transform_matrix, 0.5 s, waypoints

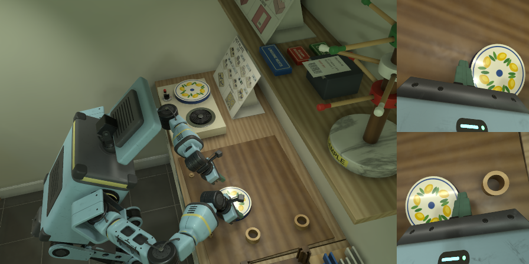R 614 -288 63, 56 5 -82, 8 -100 0, 0. L 594 -81 61, 56 5 -83, 8 -100 0, 0. Base. Camera 327 -1107 1420, 12 70 -70, 97 -22 -6
right matrix: 0.822 0.078 0.564 0.614 0.063 -0.997 0.046 -0.288 0.566 -0.002 -0.825 0.063; gripper: 0.000
left matrix: 0.826 0.085 0.557 0.594 0.071 -0.996 0.046 -0.081 0.559 0.002 -0.829 0.061; gripper: 0.000
base: 0.000 0.000 0.000

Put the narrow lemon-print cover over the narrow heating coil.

right matrix: 0.823 0.075 0.564 0.613 0.061 -0.997 0.043 -0.291 0.565 -0.001 -0.825 0.051
left matrix: 0.825 0.085 0.558 0.595 0.074 -0.996 0.043 -0.086 0.560 0.006 -0.828 0.051
